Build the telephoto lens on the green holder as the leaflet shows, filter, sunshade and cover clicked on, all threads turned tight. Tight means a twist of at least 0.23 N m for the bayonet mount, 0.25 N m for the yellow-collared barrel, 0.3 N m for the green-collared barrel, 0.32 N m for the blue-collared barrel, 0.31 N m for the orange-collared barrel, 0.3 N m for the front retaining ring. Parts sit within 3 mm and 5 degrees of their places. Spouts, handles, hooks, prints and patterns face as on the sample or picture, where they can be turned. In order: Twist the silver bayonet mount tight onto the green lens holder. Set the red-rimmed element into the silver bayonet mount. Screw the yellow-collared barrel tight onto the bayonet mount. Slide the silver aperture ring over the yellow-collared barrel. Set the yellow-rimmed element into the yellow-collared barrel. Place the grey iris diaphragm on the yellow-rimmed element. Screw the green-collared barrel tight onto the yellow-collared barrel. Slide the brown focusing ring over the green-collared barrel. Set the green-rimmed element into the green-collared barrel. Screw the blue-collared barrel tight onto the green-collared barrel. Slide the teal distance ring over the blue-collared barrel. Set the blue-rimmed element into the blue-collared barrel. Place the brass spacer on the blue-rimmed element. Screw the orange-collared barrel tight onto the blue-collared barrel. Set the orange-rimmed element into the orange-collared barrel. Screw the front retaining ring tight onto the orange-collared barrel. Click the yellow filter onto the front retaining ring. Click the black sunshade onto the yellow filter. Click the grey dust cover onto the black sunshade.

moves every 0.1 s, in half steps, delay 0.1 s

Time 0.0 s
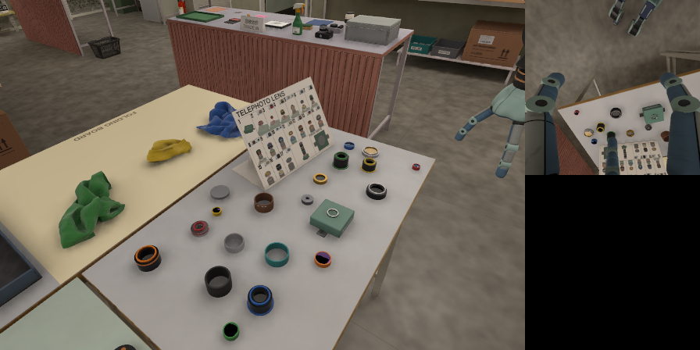C538 R627601406500600501401500487142t500418647i571541647m429541647e649528322

hold
B502501503
B507504511
B513507522
B520511533
B526515544
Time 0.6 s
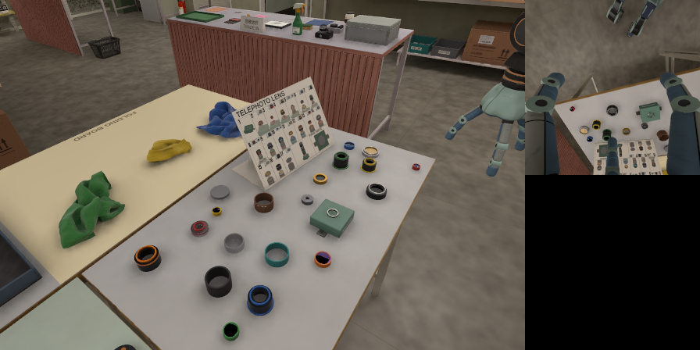C538 R620601408500600501402500483142t500418647i571541647m429541647e647528325

B532519553
B536522560
B539524566
B542526571
B544527575
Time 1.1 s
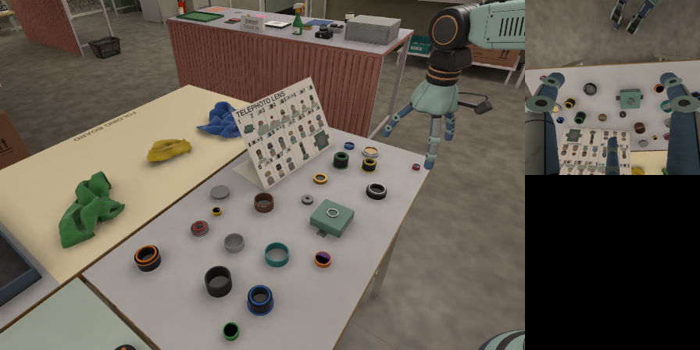C538 R579601416500600501409500459142t500418647i571541647m429541647e625528342

B545528578
B545528578
B545528576
B543527573
B540525568
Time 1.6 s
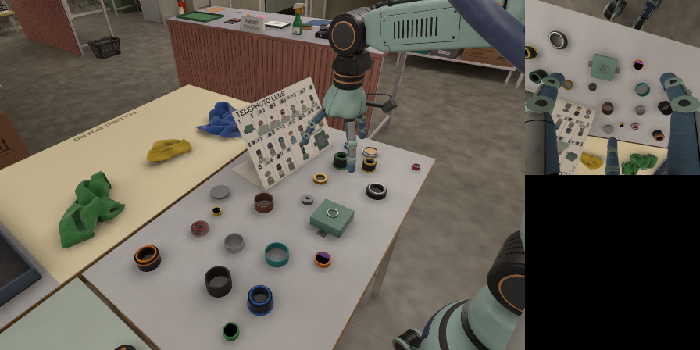C538 R532601412500600501425500434142t500418647i571541647m429541647e597528355

B536522562
B532520555
B527516547
B522513538
B516509527
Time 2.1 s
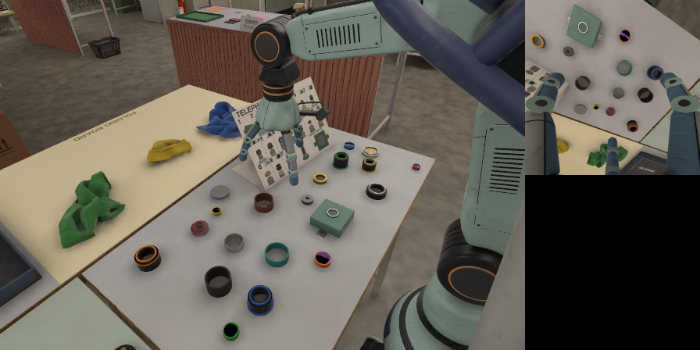C538 R503601401500600501438500421142t500418647i571541647m429541647e580528357

B510505515
hold
hold
hold
hold
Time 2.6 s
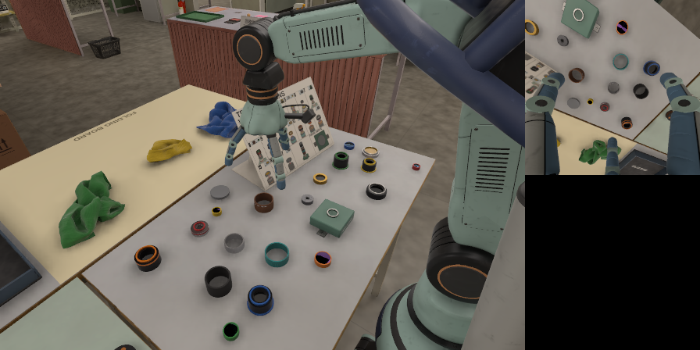C538 R498601399499600501441500419142t500418647i571541647m429541647e574528358

hold
hold
hold
R493492502500496500500t500502500i498499500m502499500
R484488505500494500500t500512500i490494500m510494500
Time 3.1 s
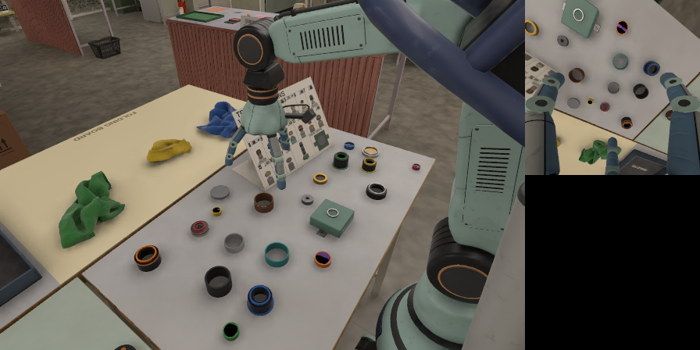C538 R497600399499600501442500419142t500418647i571541647m429541647e574528358

R471494509500492500500i490494500m510494500
R460502512500492500500t500510499i491495499m509495499
R452512515500492500500t500507499i491495499m509495499
R448520516500492500500t500506500i490495500m510495500
R448526516500492500500t500506500i489494500m511494500
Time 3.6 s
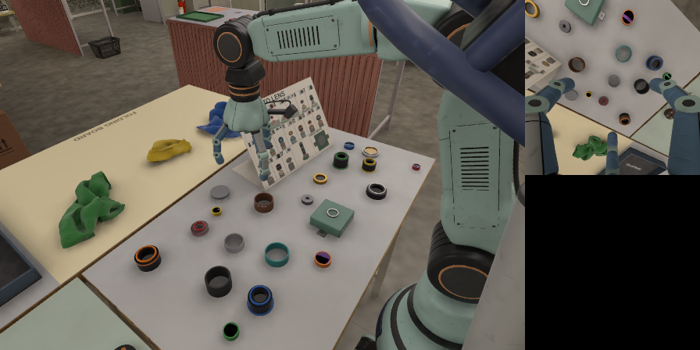C538 R487601402500600500448500415115t500434646i556532646m444532646e566530362

R451530515500492500500t500506500i489494500m511494500
R453534513501492503500t500507500i490494500m510494500
R455538514501492503500t500508500i490494500m510494500
R459542514500494500500t500508500i490494500m510494500
R460546512500494500500t500509500i495497500m505497500
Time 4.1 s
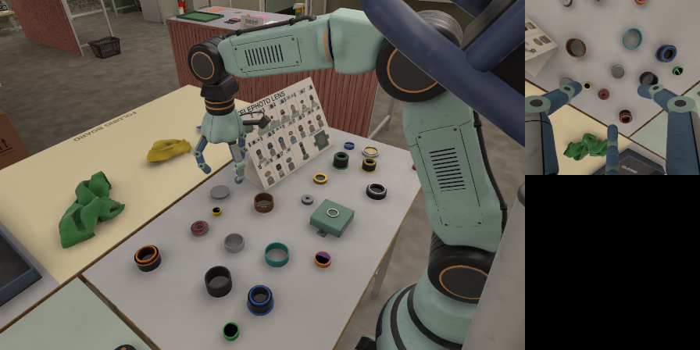C538 R474610406500600501455501411084t500444646i541524647m459524647e553535367

R463548510499492502500t500509500i496497500m504497500
R467548510499492502500t500511500i497498500m503498500
R469548510502492501500t500503500i495497499m505497499
R469550510502492501500t500513498i481489495m519489495
R470552509499492502500t500503500i497498500m503498500
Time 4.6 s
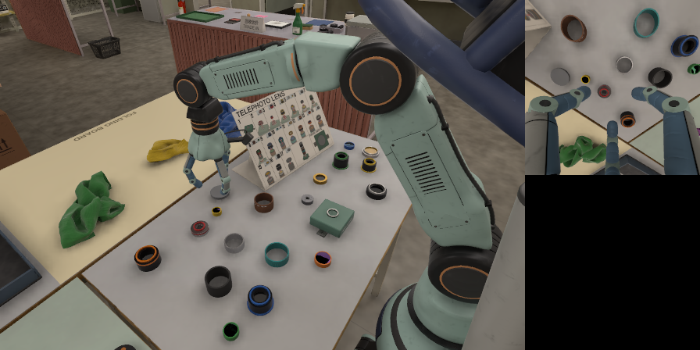C538 R464625409500600501462501407059t500458646i530517645m470517645e541544373

R471554509499492502500t500516497i485492496m515492496
R471554509500492500500t500499501i509505502m491505502
R472554507500492500500
R472554507500492500500
R474554508502492501500
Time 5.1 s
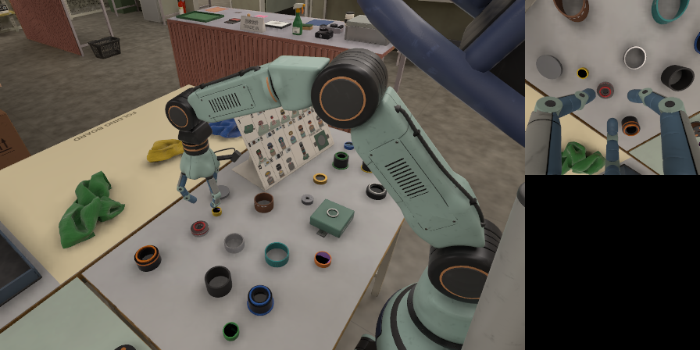C538 R456638411500600500469500405056t500463646i531518646m469518646e533550376

R474554508502492501500
R477552507499492502500
R478550507499494502500
R481546506500494500500
R484540505500492500500
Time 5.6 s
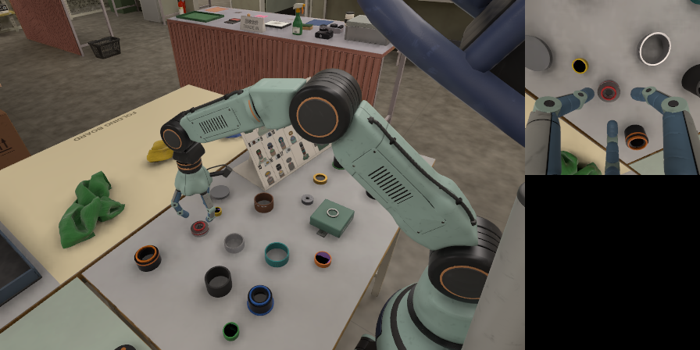C538 R450653413500600500475500403061t500461647i534519646m466519646e525559379

R488534504502492501500
R492526504502492501500
R496520501499492502500
R497512501
hold
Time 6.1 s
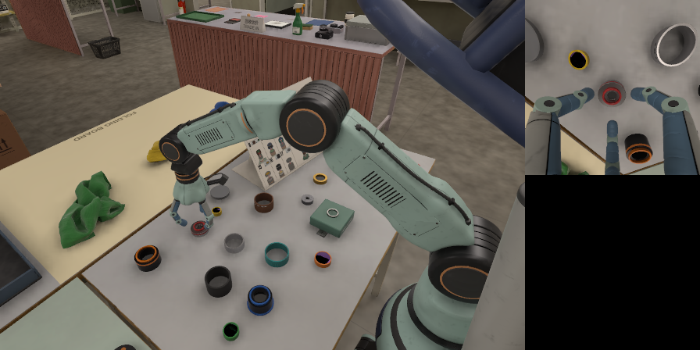C538 R447661414499600500483500402061t500461647i534519646m466519646e521564381

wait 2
R500502500
R500506500
R498510499
R498510499
R498510499
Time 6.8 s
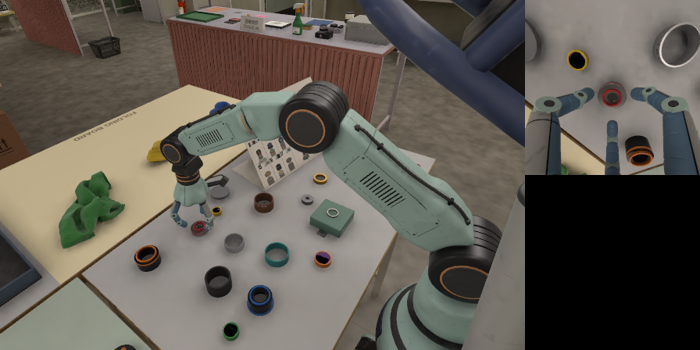C538 R447662414499600500483500402061t500461647i534519646m466519646e520565381

R500510500
R499510502
R499510502
R500510500
R500510500
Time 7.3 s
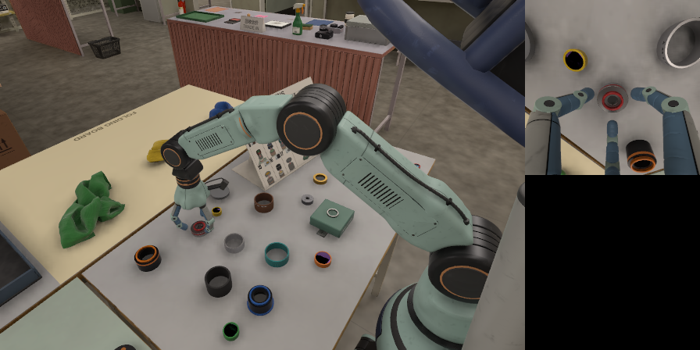C538 R447665414499600500483500402061t500461647i534519646m466519646e519567381

R500510500
R500510500
R500510500
R500510500
R500510500
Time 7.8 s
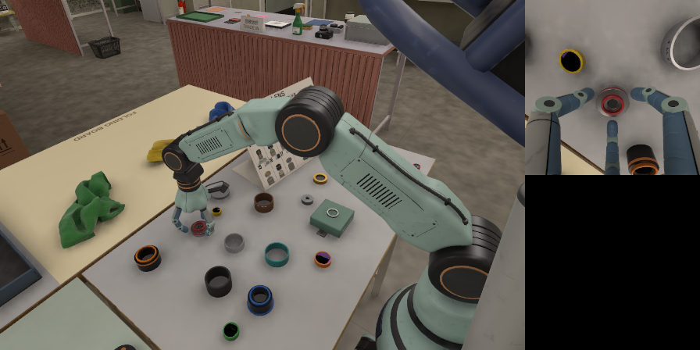C538 R447668414499600500483500402061t500461647i534519646m466519646e519568382

R500510500
R500510500
R500510500
R500508500
R500500500
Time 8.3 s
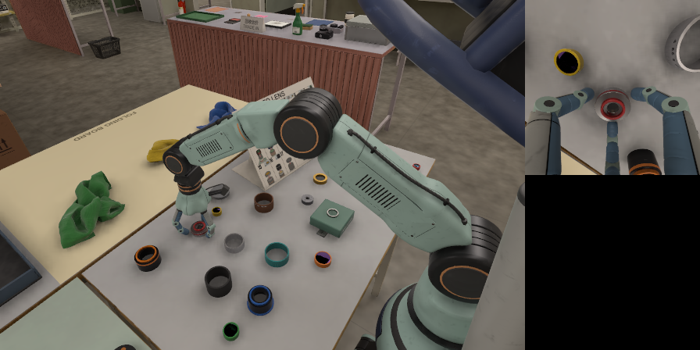C538 R447670414499600500483500402061t500461647i534519646m466519646e518569382

hold
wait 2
Ri500500501
hold
R500498500t500511500i491495500m510495500
R503496499t500507498i491495498m509495498
